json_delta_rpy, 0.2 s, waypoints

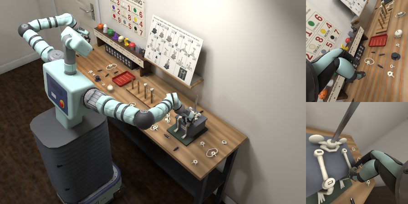R 463 -539 124, 5 -1 -100, 49 -87 3, 13, tips 12 21 105, 13 58 106, 6 36 56. L 404 424 250, 0 -1 -100, -82 57 0, 14, tips 13 -21 105, 13 -58 106, 6 -37 62. Base. Camera -503 -1279 1409, 50 54 -68, 74 -67 1

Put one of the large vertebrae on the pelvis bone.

{"right": {"position": {"x": -0.2, "y": 0.0, "z": 0.9}, "grip": 0.17, "thumb": {"thumb_x": 0.1, "thumb_y": -0.9, "thumb_z": 0.0}, "index": {"index_x": 0.0, "index_y": -0.1, "index_z": 0.0}, "middle": {"middle_x": 0.0, "middle_y": 0.1, "middle_z": 5.6}}, "left": {"position": {"x": -0.1, "y": 0.2, "z": 0.0}, "rotation": {"roll": -0.1, "pitch": 0.0, "yaw": 0.0}, "thumb": {"thumb_x": 0.2, "thumb_y": -0.3, "thumb_z": 0.0}, "index": {"index_x": 0.0, "index_y": 0.1, "index_z": 0.0}, "middle": {"middle_x": 0.0, "middle_y": 0.0, "middle_z": 0.2}}}
